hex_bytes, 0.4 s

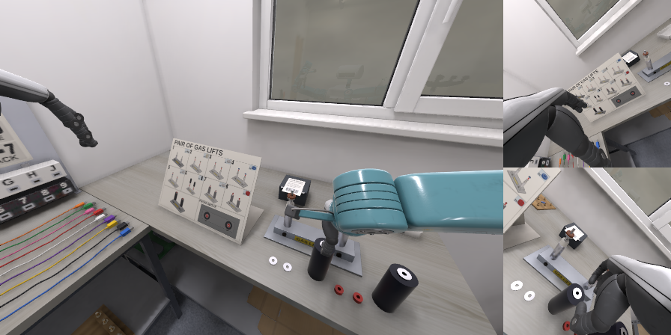R 174 332 262, 0 100 0, 45 0 89, 25, tips 17 19 107, 16 74 108, 6 43 74. L -305 102 229, 0 100 0, -21 0 -98, 96, tips 15 12 123, 21 -106 124, 4 -106 125. Base. Head 12 29. Camera 501, 0 48 88, 100 0 0

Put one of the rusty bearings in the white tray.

800800800800800800BD9800800800800800800800800800800800800800800800000800800800800800800800800800C68740856800800
